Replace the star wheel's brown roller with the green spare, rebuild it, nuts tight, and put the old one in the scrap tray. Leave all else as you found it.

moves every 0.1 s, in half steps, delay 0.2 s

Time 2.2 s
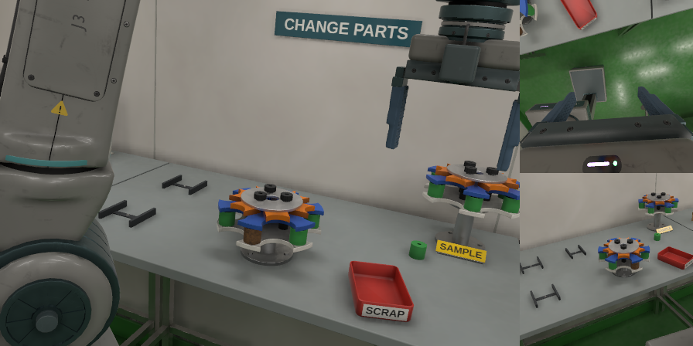C517 R556529371500600500585500448110e474463343

hold
B505500500
B518500500
B535500500
B546500500
B547500500
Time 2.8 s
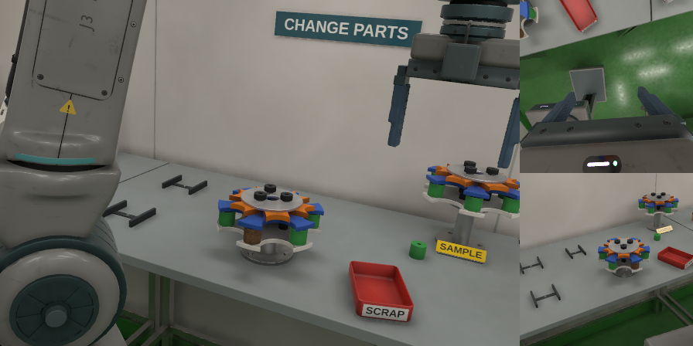C517 R559529377500600501585500448110e477463349

B538500500
B522500500
hold
hold
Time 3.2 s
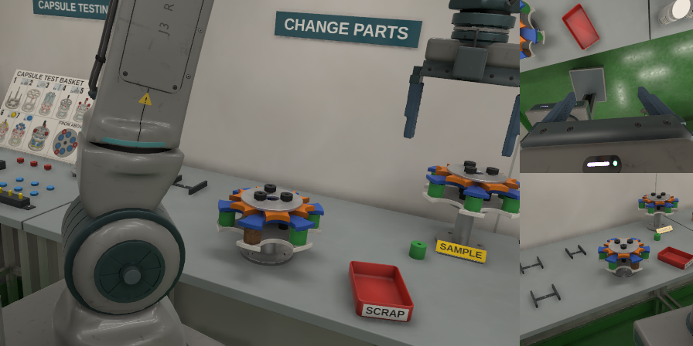C517 R568530392500600500585500448110e486463363

hold
hold
hold
hold
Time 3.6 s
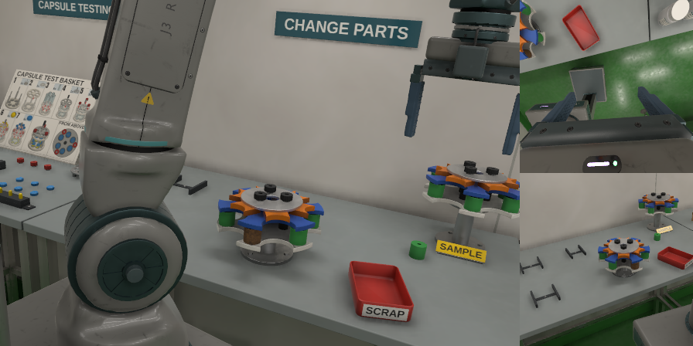C517 R568529391500600500585500448110e486463362

R492500512500508500460
R484504530500520500460
R468506554500536500460
R454510576500550500468
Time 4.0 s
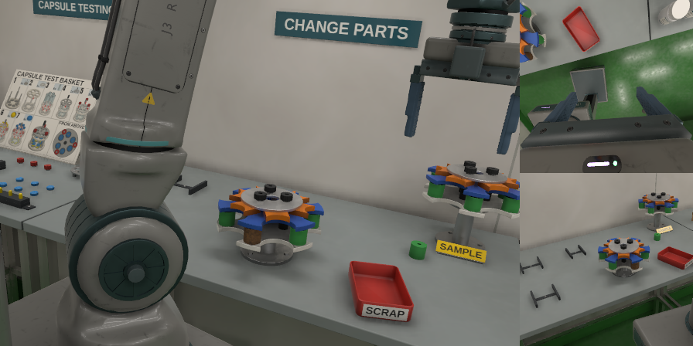C517 R566530394500600500582500442074e485463363

R443514594500562500500
R437516604500570500500
R435518606500574500500
R435520608502574500500
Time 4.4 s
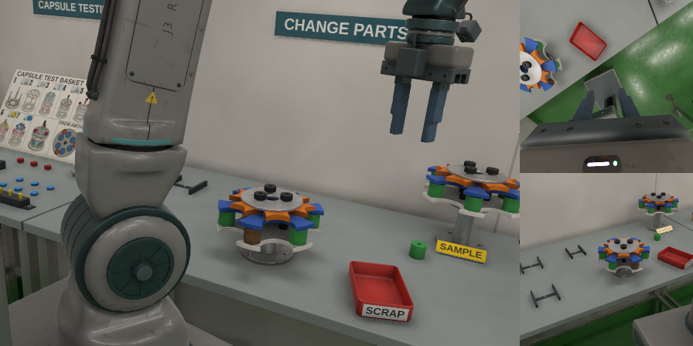C517 R555532412500600500550500414042e483463365

R435524608502574500500
R437526606502574500500
R437528604500574500500
R437530604500574502500
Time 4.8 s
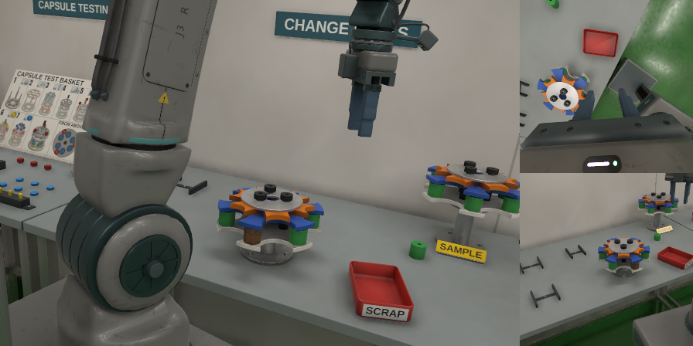C517 R542537435501600500499500400042e484463371

R437536604502574500500
R437540604502574500500
R439544600502574500500
R441550598502574500500
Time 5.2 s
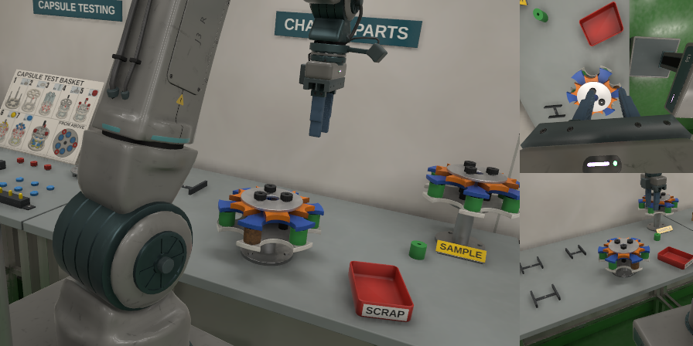C517 R529545457500600500448500415042e487467383

R443560594502574500500
R447570586500574502500
R460578568500568502500
R472580550502560500500
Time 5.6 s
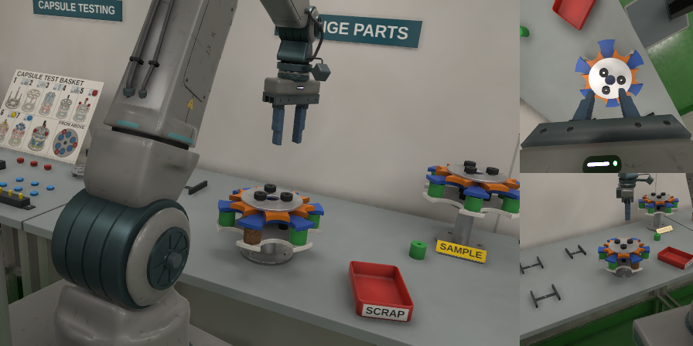C517 R517557477500600499412500453042e487473399

R484564526502544500500e502522534
R492542510502528500500e504512518
R500520502500514500500
hold
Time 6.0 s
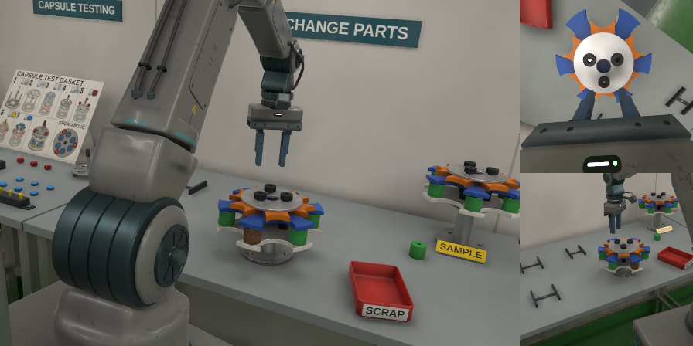C517 R512570484500600500401500483042e487478407

hold
R502500498
hold
hold
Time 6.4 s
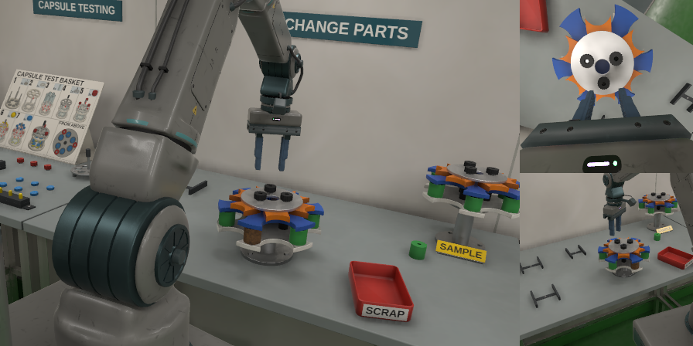C517 R512572484500600500401500487042e487479408

R504512496
R506526494
R508540494
R506546496
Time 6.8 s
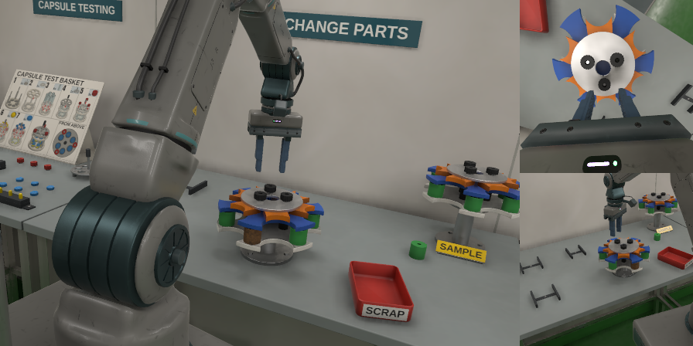C517 R513574483500600500401500487042e488479408

R502542496
R500532498
R500518500
R500506500502500500460
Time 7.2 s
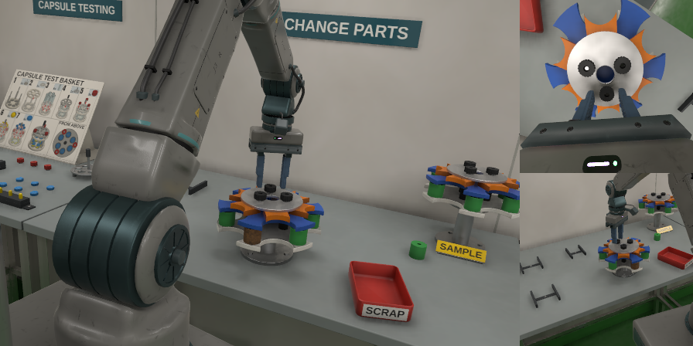C517 R514583483500600500401500487042e489481411

R500500500502500500460
R500498498500500500472
hold
R502498500500492500500
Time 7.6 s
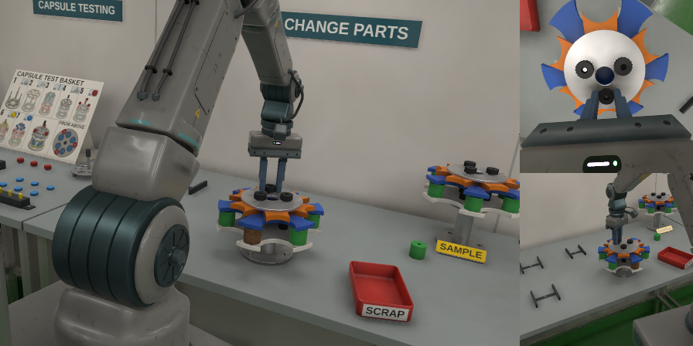C517 R514584483500600500401500487025e489481411

R500498500500450500500
R500498500500406500500
R500498500500382500500
R500498500502378500500e536502486
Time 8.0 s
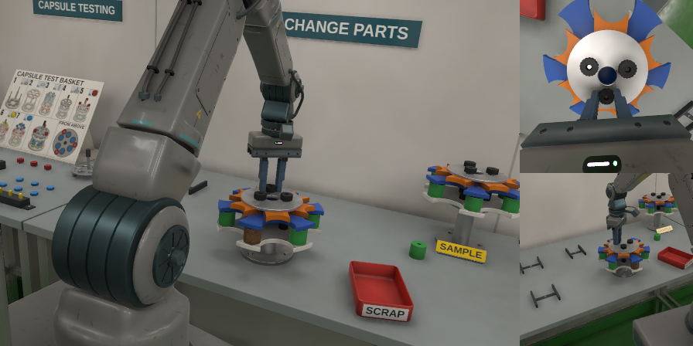C517 R514584483500600500411500454025e491481410

R500496500502378500500
R500496500502378500500
R500496500502376500500
R500496500502376500500
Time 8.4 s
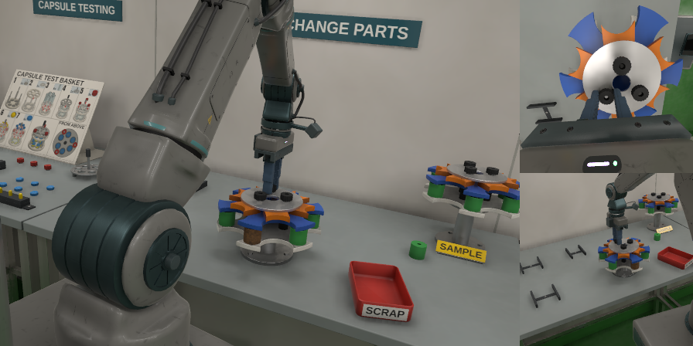C517 R514584483500600499480499402025e498482408

R500496498504378500500e536506484
R500494498504378500500
R500494498502378500500
R500494498502378500500
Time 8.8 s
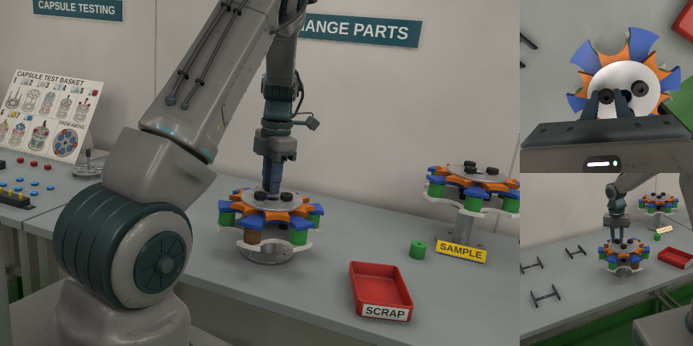C517 R514584483500600500555499417025e503483407

R500494498502378500500
R500494498502378500500e542514486
R500492498502378500500
R500492498502378500500
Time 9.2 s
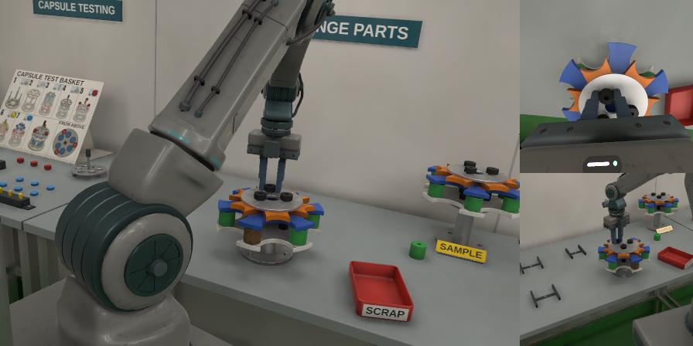C517 R514584483500600500600500502025e513487404

R502492498502378500500
R502492498502378500500
R502490498502378500500e542524488
R502490498502378498500e542528488
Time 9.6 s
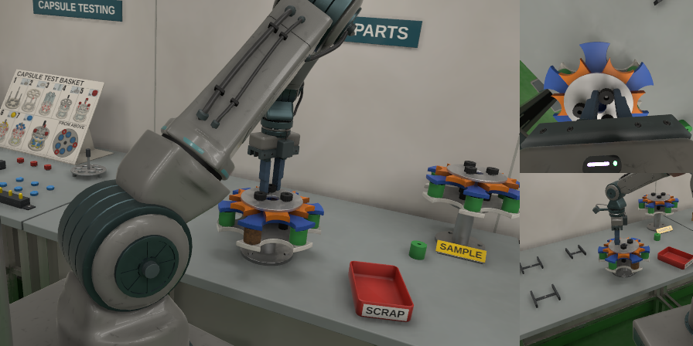C517 R514584483500600499561501579025e521491402

R502490500504378498500
R504490500504378500500
R504488500504378498500
R504488500504386498500
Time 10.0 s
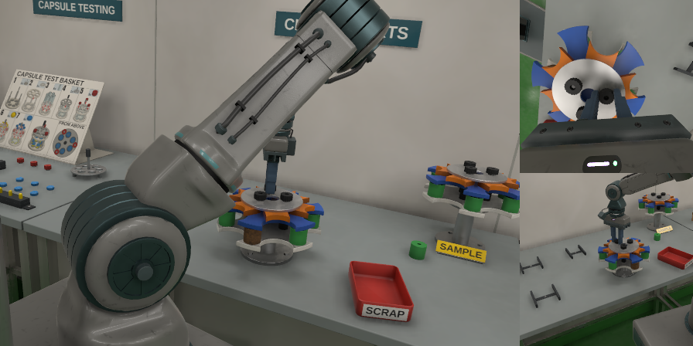C517 R513585483500600499476501597025e529498401

R504488500504428498500e524520492
R504488500504472500510e512508494
hold
hold
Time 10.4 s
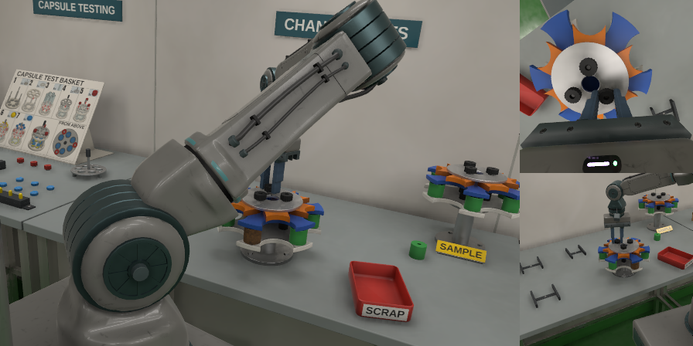C517 R513585483500600499429501571026e533502400

hold
R498502500500508500500
R498502500498550500500
R498502500498594502500
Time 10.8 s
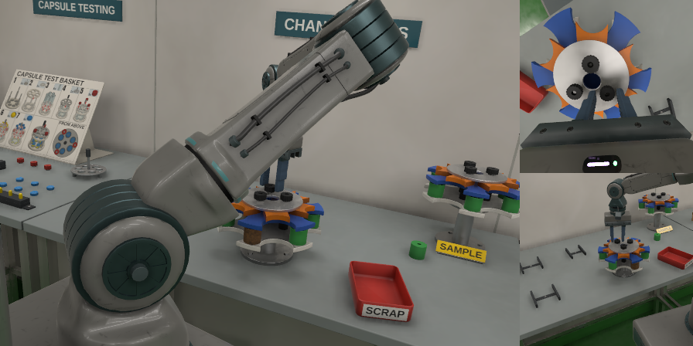C517 R514583483500600500430500572035e534501399

R496500502500618502500e468470504
R500500498498622502500
R500500498498622502500
R500500500498622500500
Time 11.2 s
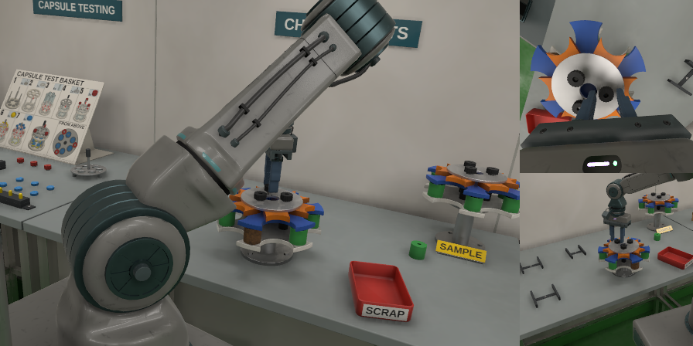C517 R514583483500600500500500600035e527495400

R500500500498622500500
R500500500498622502500e466478508
R500502500500622502500
R500502500500622500500
